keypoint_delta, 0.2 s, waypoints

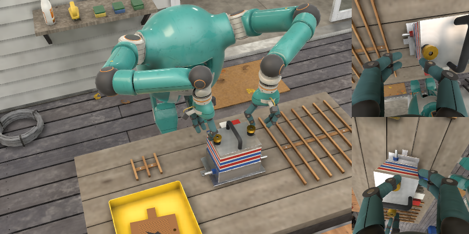R 51 971 975, 6 100 1, -54 3 84, 36, tips 0 -28 146, 12 25 147, -12 25 146. L 243 974 1016, -6 100 -2, -99 -7 -13, 36, tips 0 27 145, 12 -25 147, -12 -26 147. Base. Camera 1146, -3 68 74, 100 5 0

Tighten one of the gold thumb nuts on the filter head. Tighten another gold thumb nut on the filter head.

R516500519499501505503500498t500502499i500500500m500500500 L512501477505499501496499500t500500500i500500500m500500500 B500500500
